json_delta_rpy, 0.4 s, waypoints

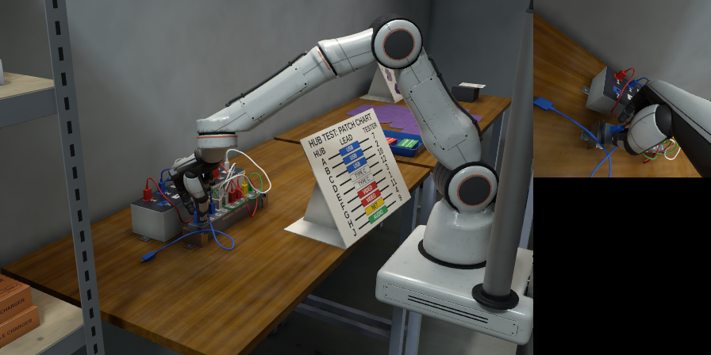R 653 215 954, 0 -22 -98, 94 -35 7, 12, tips 21 43 177, 22 90 178, 9 62 107, -14 59 91, -31 56 84. Base. Camera -199 1270 1560, 49 -80 -36, -85 -52 1

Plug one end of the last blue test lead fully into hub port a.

{"arm": {"position": {"x": 0.9, "y": 2.6, "z": 9.0}, "grip": 0.09, "thumb": {"thumb_x": -0.5, "thumb_y": -0.4, "thumb_z": 0.0}, "index": {"index_x": -0.3, "index_y": -0.4, "index_z": -0.1}, "middle": {"middle_x": -0.1, "middle_y": 0.0, "middle_z": 1.5}, "ring": {"ring_x": 0.0, "ring_y": -0.6, "ring_z": 2.2}, "little": {"little_x": 0.7, "little_y": -1.0, "little_z": 0.9}}, "base": {"forward": 0.0, "left": 0.1, "turn_left": 0.0}}
